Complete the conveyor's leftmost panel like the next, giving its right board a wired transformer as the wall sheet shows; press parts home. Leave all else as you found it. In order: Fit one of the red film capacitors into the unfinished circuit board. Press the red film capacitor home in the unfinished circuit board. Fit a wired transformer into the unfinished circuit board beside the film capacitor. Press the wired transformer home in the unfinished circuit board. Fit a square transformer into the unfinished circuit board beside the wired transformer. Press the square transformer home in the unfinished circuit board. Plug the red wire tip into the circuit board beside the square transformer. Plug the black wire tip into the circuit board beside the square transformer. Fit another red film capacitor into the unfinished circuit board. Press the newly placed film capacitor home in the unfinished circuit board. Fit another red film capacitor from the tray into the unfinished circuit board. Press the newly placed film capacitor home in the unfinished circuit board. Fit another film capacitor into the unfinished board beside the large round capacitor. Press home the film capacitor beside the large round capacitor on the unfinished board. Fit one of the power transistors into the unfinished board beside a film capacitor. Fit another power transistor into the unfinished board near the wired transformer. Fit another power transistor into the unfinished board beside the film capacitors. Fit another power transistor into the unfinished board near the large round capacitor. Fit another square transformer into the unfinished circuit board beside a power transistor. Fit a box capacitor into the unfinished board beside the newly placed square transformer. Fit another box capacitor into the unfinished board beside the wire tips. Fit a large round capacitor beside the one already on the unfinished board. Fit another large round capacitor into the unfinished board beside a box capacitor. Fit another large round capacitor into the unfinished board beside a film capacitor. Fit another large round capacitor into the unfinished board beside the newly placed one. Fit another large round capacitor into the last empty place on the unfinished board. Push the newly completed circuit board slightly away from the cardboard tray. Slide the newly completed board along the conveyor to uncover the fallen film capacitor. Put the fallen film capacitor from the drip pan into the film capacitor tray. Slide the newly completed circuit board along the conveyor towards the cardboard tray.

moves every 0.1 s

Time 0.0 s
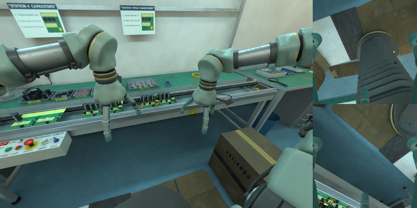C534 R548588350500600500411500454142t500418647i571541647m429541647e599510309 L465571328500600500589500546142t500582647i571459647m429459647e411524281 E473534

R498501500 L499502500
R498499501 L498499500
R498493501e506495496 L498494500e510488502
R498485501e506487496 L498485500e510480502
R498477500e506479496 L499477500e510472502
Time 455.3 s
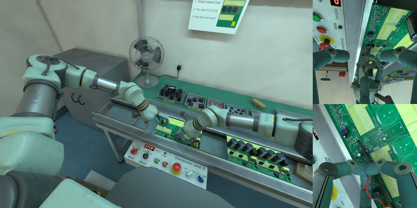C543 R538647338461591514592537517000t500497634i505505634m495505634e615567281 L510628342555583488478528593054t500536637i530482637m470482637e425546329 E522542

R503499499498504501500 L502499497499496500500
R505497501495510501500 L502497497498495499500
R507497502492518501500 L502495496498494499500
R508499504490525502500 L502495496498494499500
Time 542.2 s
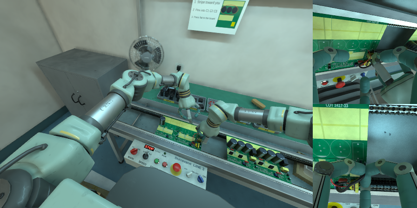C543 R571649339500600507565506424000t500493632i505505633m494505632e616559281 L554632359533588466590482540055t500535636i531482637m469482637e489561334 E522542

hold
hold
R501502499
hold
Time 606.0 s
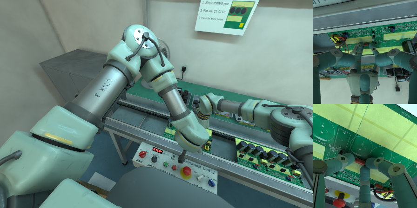C543 R560650344493599489590502457017t500471647i510505647m492505647e600562290 L545624322528585545404527509035t500526632i522488632m478487633e498527326 E522542

Rt500494500m484509500
Rt500499500i514508500
Rt500504499i511506500
Ri509505500
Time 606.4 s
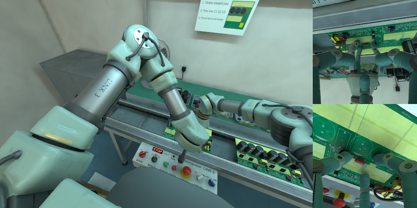C543 R560650344493599489590502457041t500467647i523513646m477513647e600562290 L545624322528585545404527509035t500526632i522488632m478487633e498527326 E522542

Rt500505500
Ri505503501
hold
Rt500501500i503502502
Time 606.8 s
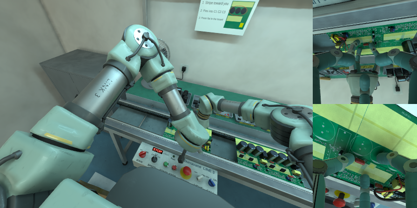C543 R560650344493599489590502457042t500472647i527515646m476514647e600562290 L545624322528585545404527509035t500526632i522488632m478487633e498527326 E522542

Ri502502502
hold
R502499497
R502495497t500505500i500500501m504498500
R501492498501500499500t500506500i497498501m505497500
R499492498503500498500i495497500
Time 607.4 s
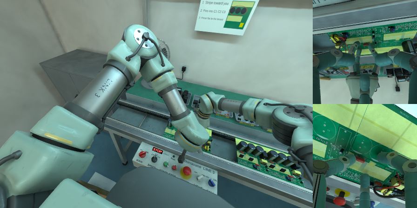C543 R560648344493599490590502457038t500475647i527516647m478513647e601561290 L545624322528585545404527509035t500526632i522488632m478487633e498527326 E522542

R495495498507500495500t500506500i495497500m505497500
R494498498510501494500t500506500i494497500m505497500
R495501498508500495500t500506500i495497500m505497500
R499502498t500506500i495497500m505497500
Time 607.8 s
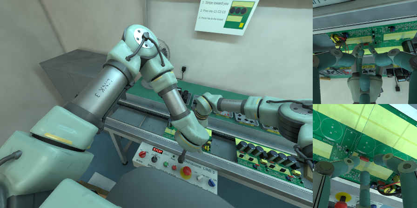C543 R558647344499600499590501456024t500482647i521512647m484509647e602557289 L545624322528585545404527509035t500526632i522488632m478487633e498527326 E522542

Rt500506500i494497500m505497500 L502501501
R501501498t500506500i495497500m505497500
Rt500506500i494497500m505497500
Rt500506499i494496499m505497499
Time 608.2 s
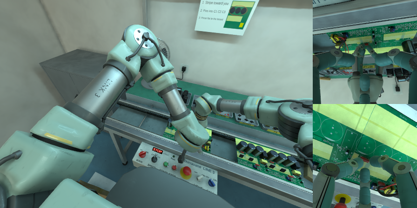C543 R558647344500600500590500457011t500489647i515509647m489506647e601557289 L545624322528585545404527509035t500526632i522488632m478487633e498527326 E522542

Rt500506499i494496499m505497499
Rt500505500i495497500m505497500
R502503498i495497500m504497500
R502505498i495497500m504497500
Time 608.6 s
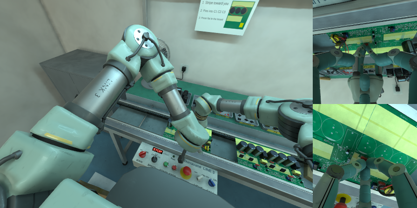C543 R558647344500600500590500457001t500494648i509505647m493505648e601557289 L545624322528585545404527509035t500526632i522488632m478487633e498527326 E522542

R501506498i494497499m504497499
R501506498t500505497i495497497m507496496
Rt500509495i490494493m512492492
R502505498t500519488i478487483m525485481
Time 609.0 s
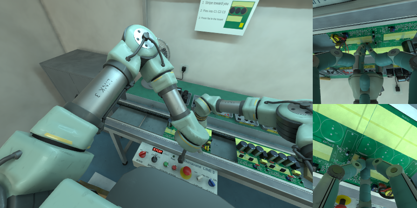C543 R558648345500600500590500457000t500494647i507504647m494504648e601558290 L545624322528585545404527509035t500526632i522488632m478487633e498527326 E522542

Rt500538467i459476450m543474447
Rt500539465i458475447m544474443
R503504497i459476448m543474444
Rt500537466i459476449
hold
Rt500537467
R503503497
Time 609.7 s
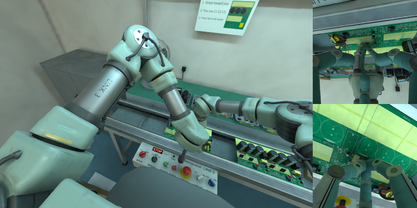C543 R558648345499600500590501457000t500497646i505504646m496505647e601558290 L545624322528585545404527509035t500526632i522488632m478487633e498527326 E522542

R503501497
R503496497
R503492497
R502492498
hold
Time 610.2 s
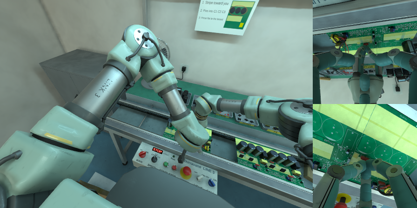C543 R558646344499600500590500457000t500497646i505504646m496505647e602556289 L545624322528585545404527509035t500526632i522488632m478487633e498527326 E522542

hold
R502501498
hold
Rt500536467
Rt500532473i463478458m539476454
Rt500527478i468481467m534479463
Rt500521483i473485475m529483472
R503501498t500515488i480489483m522487481
Rt500509493i487494491m515492489
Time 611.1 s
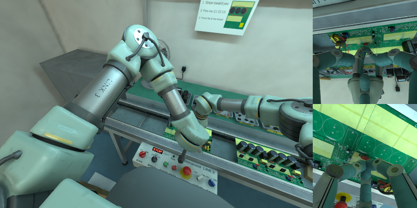C543 R558646344500600500590500457000t500495645i506504645m495504646e602556289 L545624322528585545404527509035t500526632i522488632m478487633e498527326 E522542

Rt500503497i495498497m507497495
Rt500500499i499500499m503499498
Ri499500499
R501496498 L497499501498495498500t500507501i507495502m493496502
R501486498 L490497503493485494500t500510507i514491512m485492512
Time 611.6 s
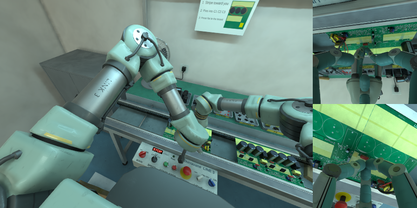C543 R558645344499600500590500457000t500493645i508505645m494505647e602556289 L544623322527585545404528505042t500529633i525486634m475486634e497527326 E522542

R502476498t500497501i501502502m499501501 L483495504489476491500t500522514i521488514m480489513
R502472498 L479494505487472490500t500528512i524486510m476486510
R503472495t500485501i511507502m487508501 L479493504486472490500t500528507i524486504m476486504e423513522
R506473492t500479500i517510500m481511500 L479493504487471491500t500529502i524486501m475486501
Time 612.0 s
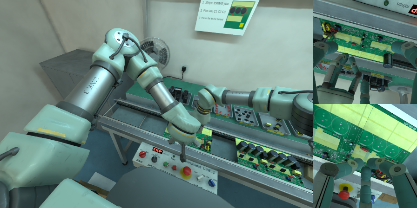C543 R558634344500600500590500457013t500485646i512509647m489508648e604548288 L536621323524589539414538467105t500560648i553470647m448470647e485530331 E522542

R509477487500501500500t500478500i518510500m480511500 L480494504487471491500t500526500i522487500m478487500
R512481483t500487500 L480494504488471492500t500516500
R515484479i506503500m493503500 L480494504488471492500t500509499
R516486477t500499500m498500499 L479494504488470493500m498499500
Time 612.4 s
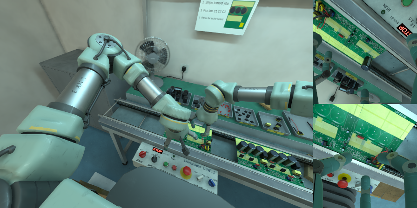C543 R561627339499600500590501456048t500468646i527517647m473517648e610542284 L528618325521592534434539436142t500581647i571459646m430459647e472533335 E522542

R516487477500501500500t500501500i500499499 L479494503488470494500
R516488477 L479494504488469494500
R516487477 L480494504489469495500
R516487477 L480494504490469495500
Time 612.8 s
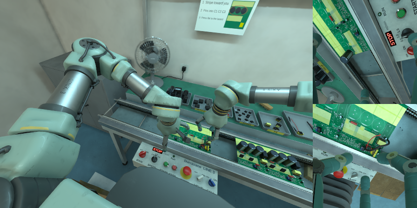C543 R567621330499600501589501455047t500469646i527516646m473516647e618537278 L519616326516595526473530408142t500582646i571459646m429459647e460536336 E522542

R516487477499501500500t500501500m500499500 L480494503490469496500
R516488477 L479494503490469496500
R515487477500501500500 L479494503490469497500
R515487477500501500500 L479494503491469498500
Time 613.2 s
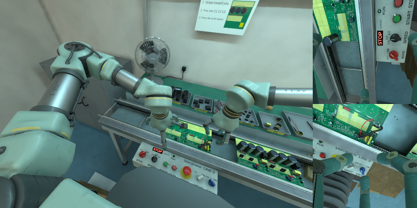C543 R571617323499600500589501454046t500470646i527516646m473516647e624532271 L511613327513597520507519402142t500582646i571459646m429459647e449538335 E522542

R516487477 L480494503491469498500
R517488477 L480494503491468498500
R516488478 L480494503492468499500
R516487478500501499500e488481504 L480494503492468500500
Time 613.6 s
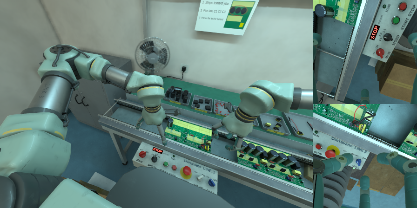C543 R577611314499600501589501454046t500470646i527516646m473516647e630529263 L502611328508599512551507414142t500582646i571459646m429459647e440539334 E522542

R516487478e488479503 L480494503492468501500
R516487477 L480494503493468501500
R516487477499501500500 L480494503493468501500
R516487477 L480493503494468502500
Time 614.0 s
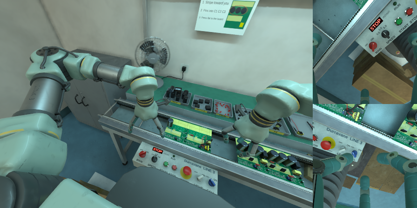C543 R582605306500600500588500452046t500470646i527516646m473516647e635524254 L494608330504600505581500442142t500582646i571459646m429459647e432540331 E522542

R515488480 L483494503494471502500
R513491484500501500500 L486496502496476502500
R510494490 L492498501497484502500
R506498495 L497499500
